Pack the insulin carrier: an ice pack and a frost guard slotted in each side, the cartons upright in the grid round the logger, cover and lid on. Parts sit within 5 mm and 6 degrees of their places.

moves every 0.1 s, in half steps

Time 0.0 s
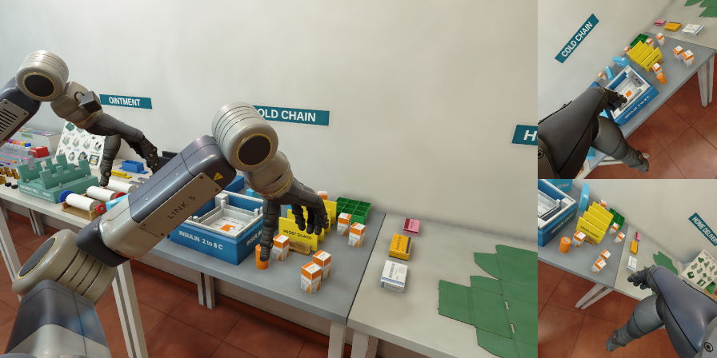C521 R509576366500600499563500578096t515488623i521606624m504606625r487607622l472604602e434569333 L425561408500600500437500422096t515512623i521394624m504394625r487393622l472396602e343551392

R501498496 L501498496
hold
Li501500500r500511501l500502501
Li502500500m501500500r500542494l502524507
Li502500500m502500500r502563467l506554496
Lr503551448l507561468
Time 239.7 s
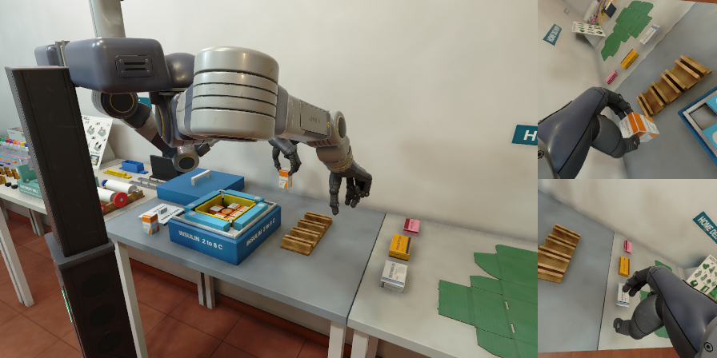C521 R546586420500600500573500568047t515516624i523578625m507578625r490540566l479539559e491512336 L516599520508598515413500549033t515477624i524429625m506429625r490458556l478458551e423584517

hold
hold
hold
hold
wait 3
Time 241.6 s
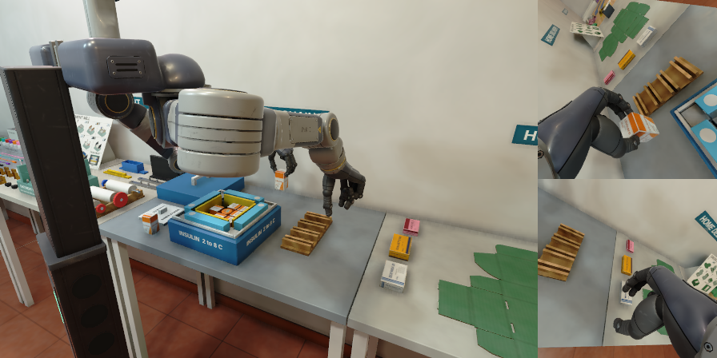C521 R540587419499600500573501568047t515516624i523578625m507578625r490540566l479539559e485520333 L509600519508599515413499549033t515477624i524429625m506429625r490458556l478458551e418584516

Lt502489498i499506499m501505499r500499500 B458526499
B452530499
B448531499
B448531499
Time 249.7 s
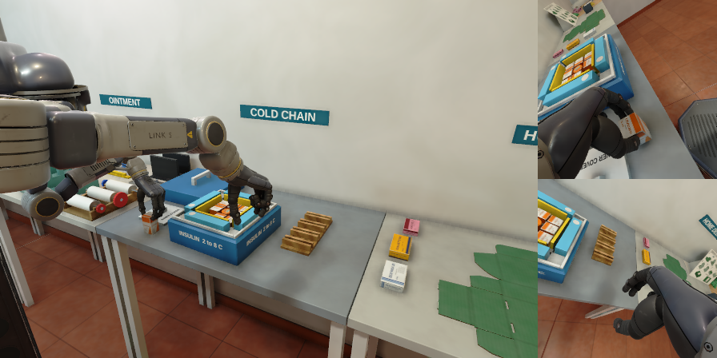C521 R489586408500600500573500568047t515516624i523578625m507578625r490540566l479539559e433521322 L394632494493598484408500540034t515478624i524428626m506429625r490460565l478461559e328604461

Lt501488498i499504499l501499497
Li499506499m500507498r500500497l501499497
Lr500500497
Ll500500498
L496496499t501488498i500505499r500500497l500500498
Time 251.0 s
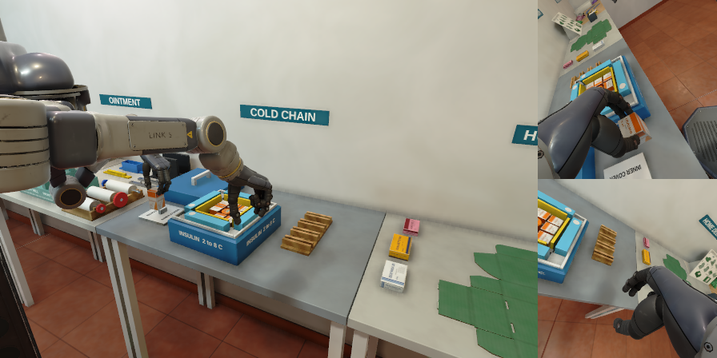C521 R489586408500600500573500568047t515516624i523578625m507578625r490540566l479539559e433521322 L405606493492598484409500542033t515477624i524429625m507429625r490458556l478458551e337603483

L593464487500506500500e555472576
L599482488500504498500e559470558
L601494488498506498500
L601498488498506498500
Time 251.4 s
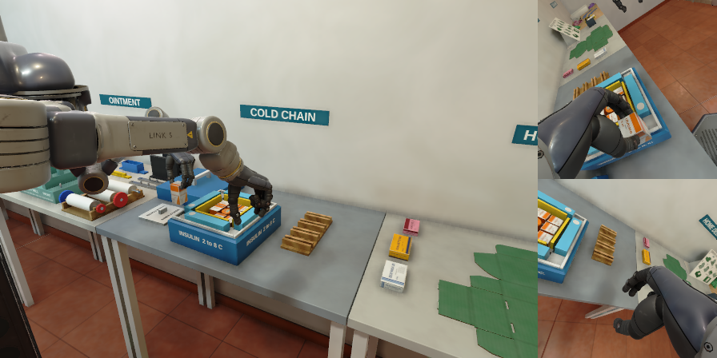C521 R489586408500600500573500568047t515516624i523578625m507578625r490540566l479539559e433521322 L427600490491598484411499546033t515477624i524429625m507429625r490458556l478458551e351596497

L597500489500504498500
L587502490500504498500
L564508492
L539510496500502498500
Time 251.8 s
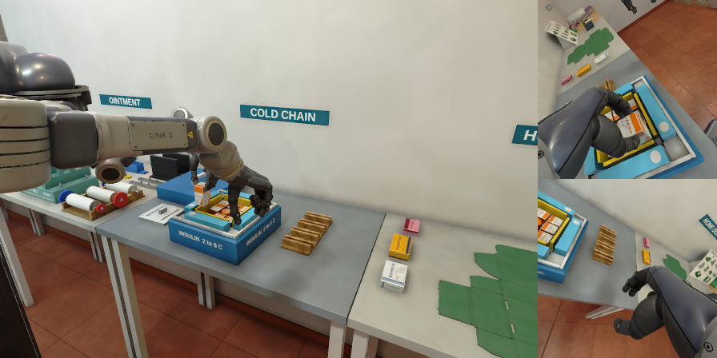C521 R489586408500600500573500568047t515516624i523578625m507578625r490540566l479539559e433521322 L446601488490598484413499549033t515477624i524429625m507429625r490458556l478458551e363589502

L516508501
hold
hold
L496500499500500498500
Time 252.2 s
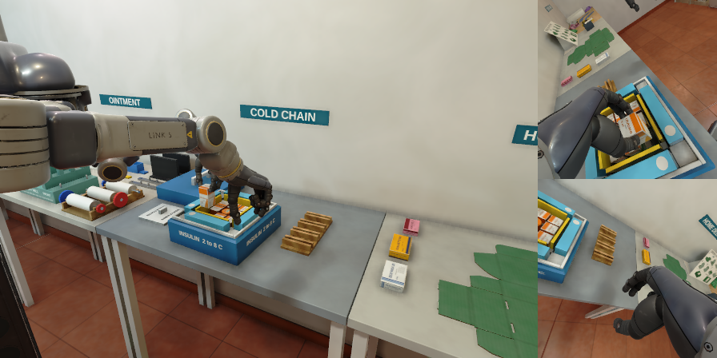C521 R489586408500600500573500568047t515516624i523578625m507578625r490540566l479539559e433521322 L448602488491598485413499549033t515477624i524429625m507429625r490458556l478458551e365588502

L498502500
L498508498504500499500
L499520494510500502500
L500536490514502502500
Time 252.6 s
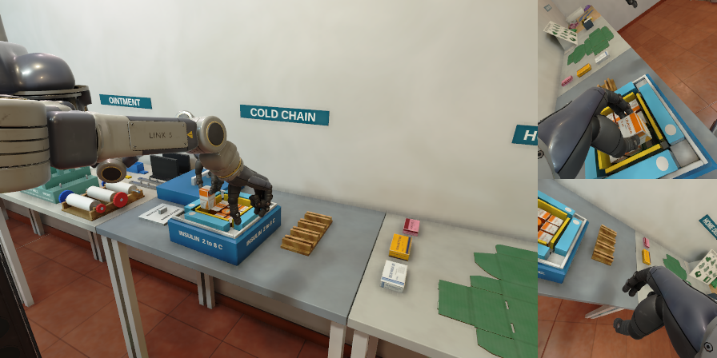C521 R489586408500600500573500568047t515516624i523578625m507578625r490540566l479539559e433521322 L448604488491599488413498549033t515477624i524429625m507429625r490458556l478458551e364588501

L500546490518502503500
L499546492517500505500
L499538494514498502500
L499528496508500501500
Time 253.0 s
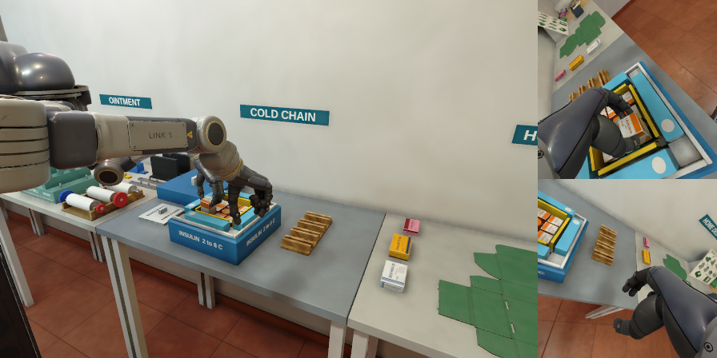C521 R489586408500600500573500568047t515516624i523578625m507578625r490540566l479539559e433521322 L449614486488599500413489549033t515477624i524429625m507429625r490458556l478458551e363590498

L498516498
L499508496
L498504489
L497504493498500500500
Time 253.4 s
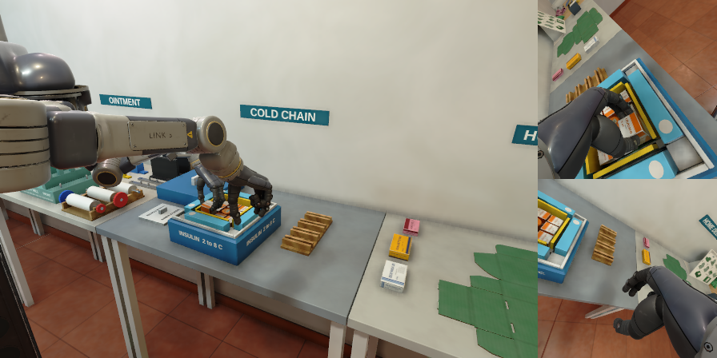C521 R489586408500600500573500568047t515516624i523578625m507578625r490540566l479539559e433521322 L449617485487599501414488549033t515477624i524429625m507429625r490458556l478458551e363591498

L498504502494500499500
L500512514484498501500
L501518520477498504500
L499516516484500501500
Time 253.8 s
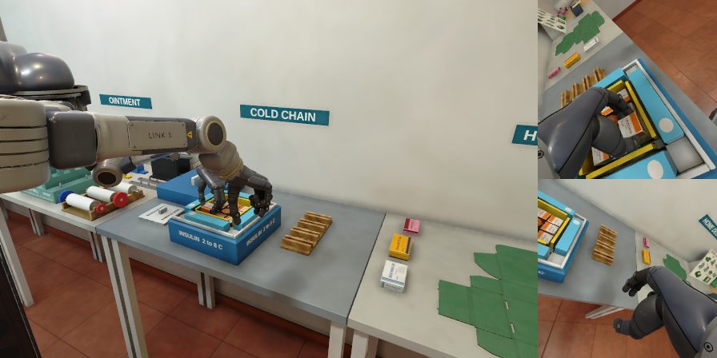C521 R489586408500600500573500568047t515516624i523578625m507578625r490540566l479539559e433521322 L449620487486599491413492549033t515477624i524429625m507429625r490458556l478458551e363591498

L497512508
L496508501498500498500
hold
hold
